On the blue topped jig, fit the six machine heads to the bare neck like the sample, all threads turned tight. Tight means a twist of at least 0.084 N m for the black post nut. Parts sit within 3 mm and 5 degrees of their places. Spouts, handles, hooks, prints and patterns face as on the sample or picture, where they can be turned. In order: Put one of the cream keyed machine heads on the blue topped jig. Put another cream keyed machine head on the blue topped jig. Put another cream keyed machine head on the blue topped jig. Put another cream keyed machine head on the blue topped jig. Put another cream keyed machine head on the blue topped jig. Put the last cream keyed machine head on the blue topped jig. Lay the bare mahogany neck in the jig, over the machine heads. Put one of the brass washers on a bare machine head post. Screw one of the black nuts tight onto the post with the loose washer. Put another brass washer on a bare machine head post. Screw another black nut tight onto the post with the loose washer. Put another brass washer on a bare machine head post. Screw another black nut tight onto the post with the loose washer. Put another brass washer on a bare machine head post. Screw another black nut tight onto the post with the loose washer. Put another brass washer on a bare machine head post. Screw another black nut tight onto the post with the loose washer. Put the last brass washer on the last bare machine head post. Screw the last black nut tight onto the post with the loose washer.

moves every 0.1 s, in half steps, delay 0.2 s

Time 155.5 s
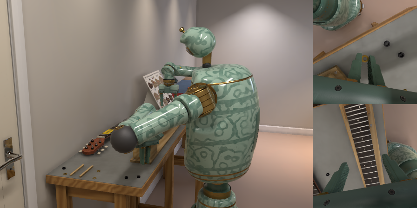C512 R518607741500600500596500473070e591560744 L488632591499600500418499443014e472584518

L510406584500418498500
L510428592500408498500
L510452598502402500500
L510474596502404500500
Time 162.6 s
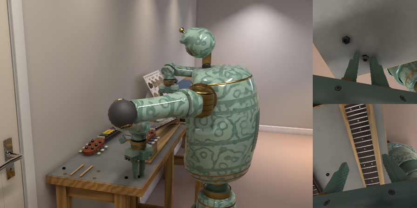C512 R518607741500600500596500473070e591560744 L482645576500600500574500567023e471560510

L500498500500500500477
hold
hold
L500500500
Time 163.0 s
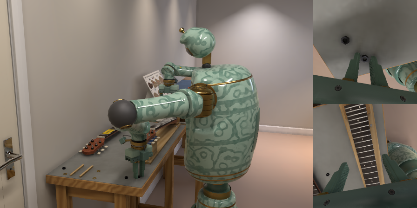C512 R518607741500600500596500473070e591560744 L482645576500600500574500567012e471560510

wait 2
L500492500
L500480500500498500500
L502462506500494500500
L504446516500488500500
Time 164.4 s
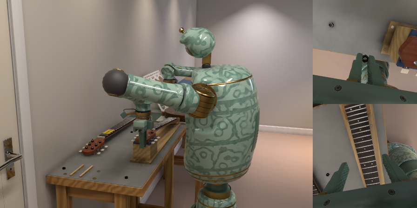C512 R518607741500600500596500473070e591560744 L486618600500600499525501597012e464537536

L518466596502434498500
L514482586502442500500
L510492562502456500500
L506498538502472500500
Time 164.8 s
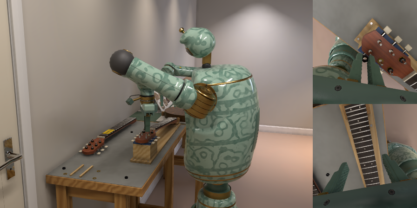C512 R518607742500600500596500473070e591560744 L490608621500600499475501597012e468523559

L502500516502486500500
hold
hold
hold
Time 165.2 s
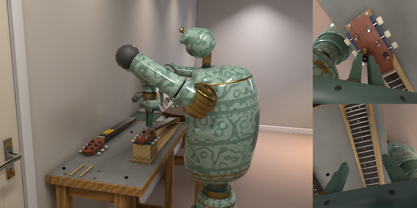C512 R518607741500600500596500473070e591560744 L492607631500600499453501588012e472520569

hold
hold
L500500498
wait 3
L502506500
L502516500
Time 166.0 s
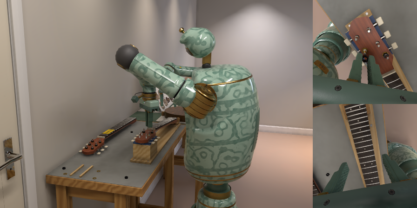C512 R518607741500600500596500473070e591560744 L492607631500600499453501588012e472520569

L502526500
L502532500
L502532500
L502526500
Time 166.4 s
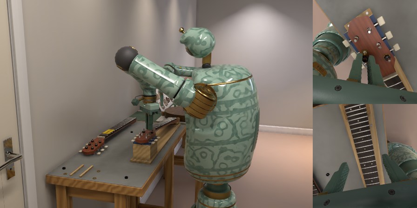C512 R518607741500600500596500473070e591560744 L492611631500600499452501588012e471522570

L500516500
L500510500
hold
L500502498500508500500
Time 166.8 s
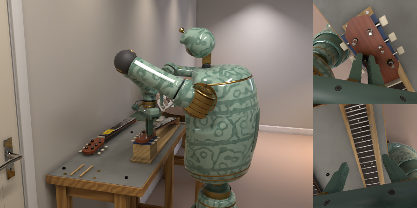C512 R518607741500600500596500473070e591560744 L492616631500600499453501588012e470525572

L500502498500544500500
L500502498500584500500
L500502498500602500500e476552488
L500502500500606500500
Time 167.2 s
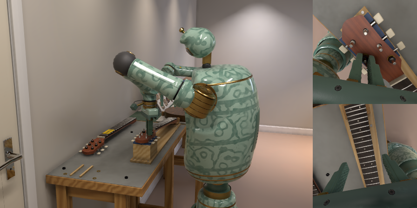C512 R518607742500600500596500473070e591560744 L492616631500600499474501597012e469526572

L500502500500606500500
L500502500500606500500
L502502498498606500500
L500504498498606500500e486552492
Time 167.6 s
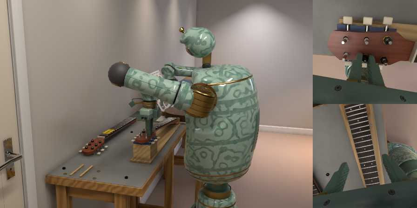C512 R518607741500600500596500473070e591560744 L492616631500600499551501586012e464536569

L500504498500606500500
L500504498500606500500
L502504498498608500500
L502504498498608500500
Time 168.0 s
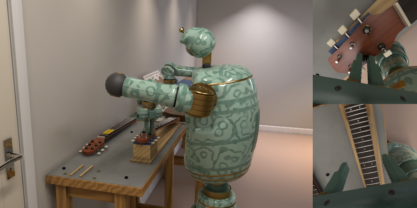C512 R518607741500600500596500473070e591560744 L492616631500600500597500523012e462546567

L502504498498606498500e496550496
L502504498500606498500
L502504498500606500500
L502504498498606500500
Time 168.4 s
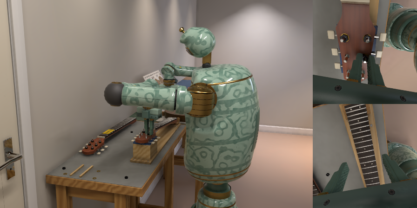C512 R518607742500600500596500473070e591560744 L492616631500600499584500446012e461555566

L502504498498608500500e502548502
L502504498500608500500
L502504498500606498500
L502506498498606498500e508548504
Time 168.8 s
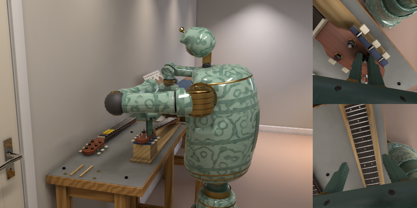C512 R518607742500600500596500473070e591560744 L492616631500600500519500402012e461564566

L502506498498606500500
L502506498498606500500e510548504
L502506498498608498500
L502506498498608498500
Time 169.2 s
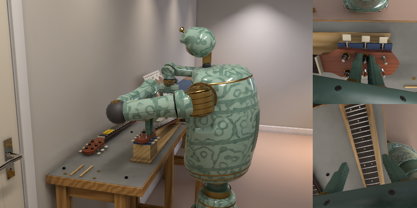C512 R518607742500600500596500473070e591560744 L492616632500600499443499418012e462573567

L502506498500606498500
L502506498500606498500e508528502
L502506498500606500500e504516502
L502506498500608500500e502508500
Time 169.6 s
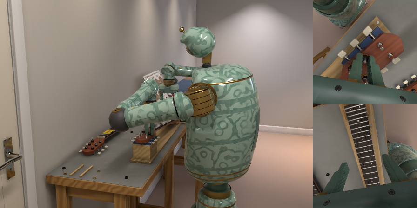C512 R518607741500600500596500473070e591560744 L492616632500600500401500485012e464581568

L502506498498608498500e502504500
L502506498498606498500
L502506498498606498500
L502506498500600498500
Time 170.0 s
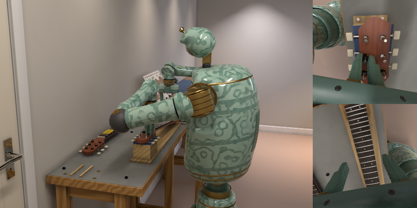C512 R518607741500600500596500473070e591560744 L492616632500600499421500561012e464582568

L502506498500562498500
L502506498500522500500
hold
hold
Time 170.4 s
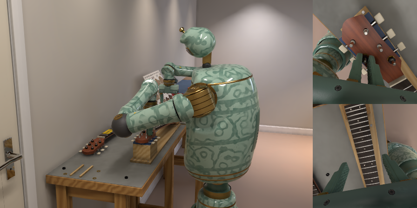C512 R518607741500600500596500473070e591560744 L492616632500600500466500594012e466587569

L500500500500500500500
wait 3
L500502498500496500510
L502504498498490498508
L502502498498476498500
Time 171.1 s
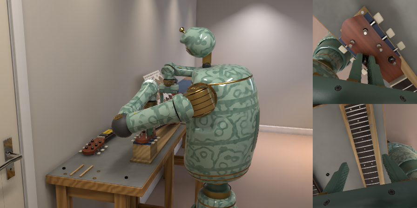C512 R518607741500600500596500473070e591560744 L492616632499600500466500594015e466587569

L500500500500458500500
L498498500500432502500
L500498498500408502500e488470494
L500498500502398502500
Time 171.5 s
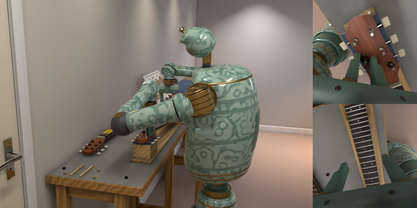C512 R518607741500600500596500473070e591560744 L492617632500600499444501583020e466585568

L500500500502396500500
L500498498500396500500
L502498500500398500500e492462496
L500498500502398500500
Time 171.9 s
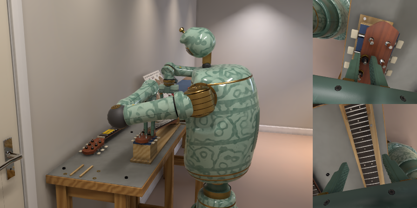C512 R518607741500600500596500473070e591560744 L492617631500600499402500519020e463578567

L500498498502396500500
L500500498500396500500
L500498500500396500500e496462502
L502498500500396500500
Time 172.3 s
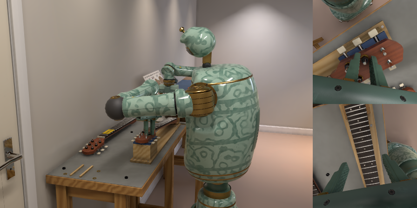C512 R518607741500600500596500473070e591560744 L492617631500600499417500444020e461568566

L502498500500398500500
L500498500500398500500
L500498500500396500500
L500498500500396500500e502460500
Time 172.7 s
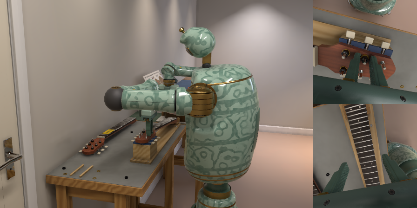C512 R518607741500600500596500473070e591560744 L492617631500600499482499402020e460559566

L500498500500396500500
L502498498500396500500
L502500498500400500500
L500500500500408500500e506468504
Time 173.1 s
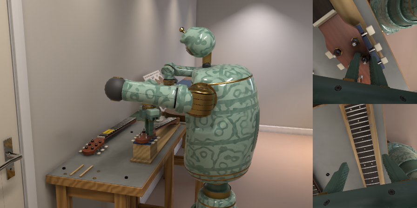C512 R518607741500600500596500473070e591560744 L492617631500600499558499419020e461550567

L500498500500420500480
L500498498500444500500
L502498498500470500500
L502498500500510500500
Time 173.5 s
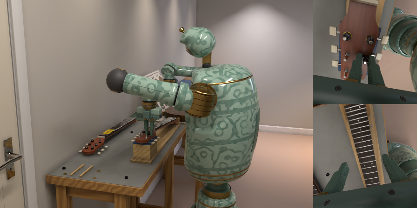C512 R518607741500600500596500473070e591560744 L492617631500600499596500471012e463542568

L502500500500550500500
L500500498500578500500
L500500498500596500500
L500500500500602500500e492548494
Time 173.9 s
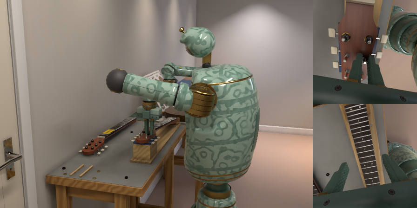C512 R518607741500600500596500473070e591560744 L492617631500600499589500454012e463542568

L502500500500602500500
L502502500500602500500
L502502498500602500500
L502502498500602498500
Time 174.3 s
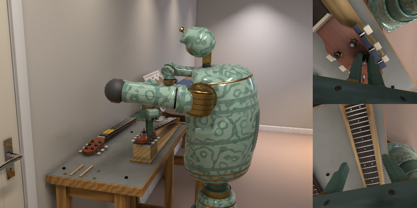C512 R518607741500600500596500473070e591560744 L492617631500600499532499405012e461552567

L502502498498604498500e500546500
L502502498498604500500
L502502498500602500500
L502502498500602500500
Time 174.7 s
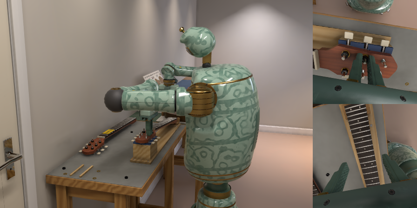C512 R518607742500600500596500473070e591560744 L492617631500600499455499411012e460560566

L502502498498604500500e504546500
L502502498498604498500
L502502498498602498500
L502502498500602500500
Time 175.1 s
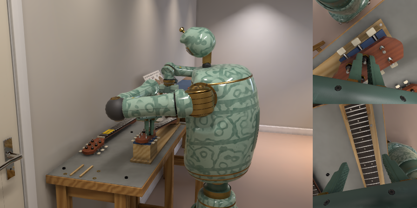C512 R518607742500600500596500473070e591560744 L492617631500600499405499469012e461569566

L502504498500604500500e512546506
L502504498498604498500
L502504498498602498500
L502504498498602500500e516542508
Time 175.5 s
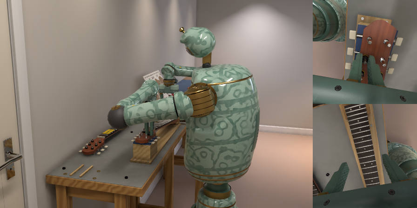C512 R518607741500600500596500473070e591560744 L492617631500600500411500546012e463578567

L502504498500596500500
L502504500500560498500
hold
L502504500498502500500
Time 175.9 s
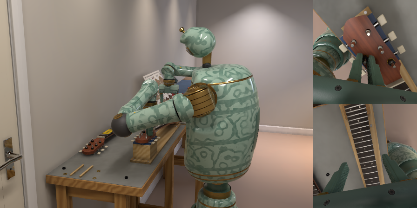C512 R518607741500600500596500473070e591560744 L492616632500600500463500593012e466587568

hold
hold
L500500500500500500500
hold
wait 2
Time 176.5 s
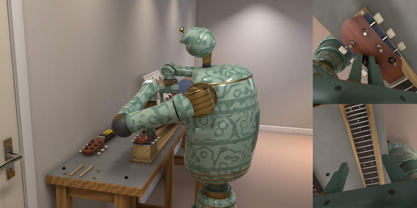C512 R518607741500600500596500473070e591560744 L492616632500600499468501595012e466587569

L502500500500494500510
L502502500500488500508
L502502498500476500500
L500500498500458500500
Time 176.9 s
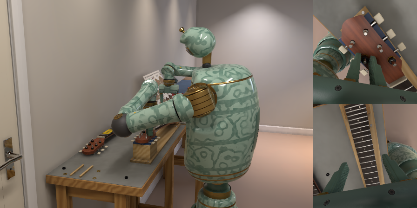C512 R518607741500600500596500473070e591560744 L492617632500600499465501594022e466587569

L500498500500430500500
L500498500500408500500e488470494
L500498500502398500500
L500498498502396502500
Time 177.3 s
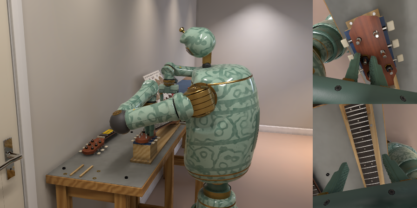C512 R518607741500600500596500473070e591560744 L492617632500600499430501571020e465583568

L502498498500396502500
L502498500500396500500e492464496
L500500500500398500500
L500500498500398500500
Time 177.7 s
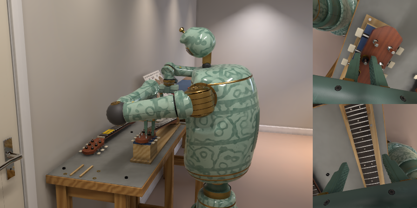C512 R518607741500600500596500473070e591560744 L492617631500600499400500499020e462574567

L500498500502396500500
L500498500502396500500
L500498500500396500500e498464500
L500498500500398500500
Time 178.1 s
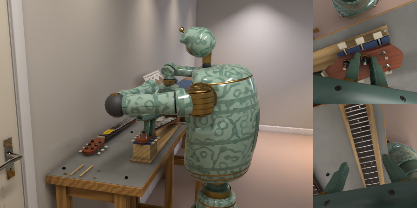C512 R518607741500600500596500473070e591560744 L492617631500600499430500428020e461566566

L502498500500398500500
L502498498500396500500
L500498498500396500500
L500498500500398500500e504466506
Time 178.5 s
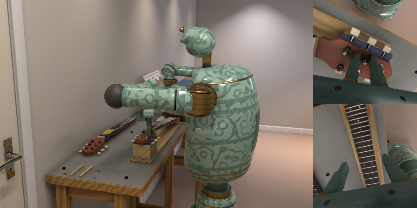C512 R518607741500600500596500473070e591560744 L492617631500600499502499400020e461557566

L500498500500396500500
L500498500500398500500
L502498498500408500500
L502498498500422500480
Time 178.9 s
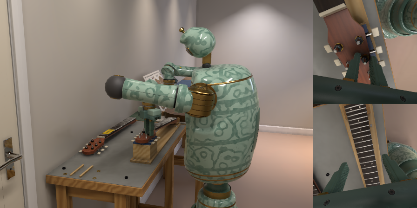C512 R518607741500600500596500473070e591560744 L492617631500600499573499432020e461548567

L500500500500444500500
L500500500500470500500
L500500500500510500500
L500500500500550500500
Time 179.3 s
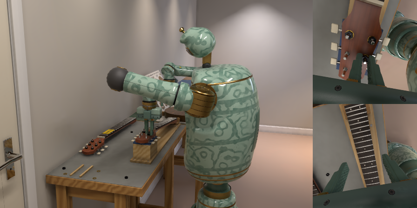C512 R518607741500600500596500473070e591560744 L492617631500600499597500477012e463541568

L500502500500578500500
L500502498500596500500
L502502498500602500500e492548494
L502502498500604500500
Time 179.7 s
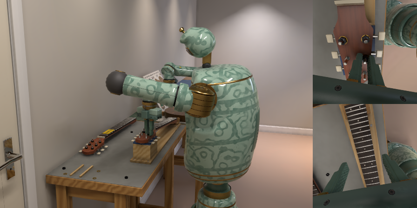C512 R518607741500600500596500473070e591560744 L492617631500600499579499439012e462544568

L502502498500604500500
L502502500500604500500
L502502500498604500500
L502502498498604498500e500548500
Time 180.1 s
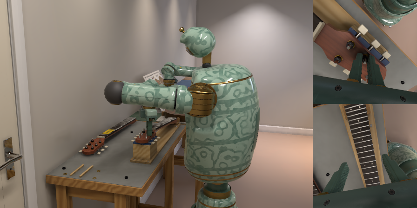C512 R518607742500600500596500473070e591560744 L492617631500600499513499401012e461553566

L502502498500602498500
L502504498500602498500
L502504498500604500500
L502504498500604500500
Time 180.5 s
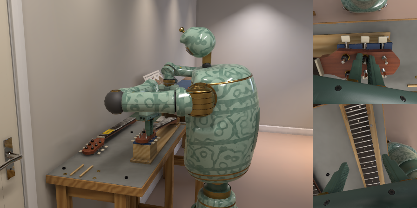C512 R518607742500600500596500473070e591560744 L492617631500600499439499421012e461562566

L502504498498604498500e506548502
L502504498498604498500
L502504498500604498500
L502504498500604500500e512546504
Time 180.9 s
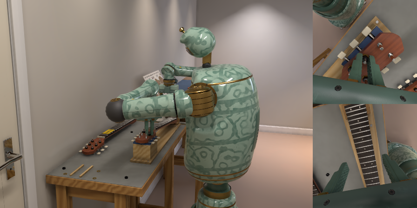C512 R518607742500600500596500473070e591560744 L492617632500600499401500488012e461571566

L502504498498604500500
L502504498498604498500
L502504498498604498500e516544506
L502504498500596498500
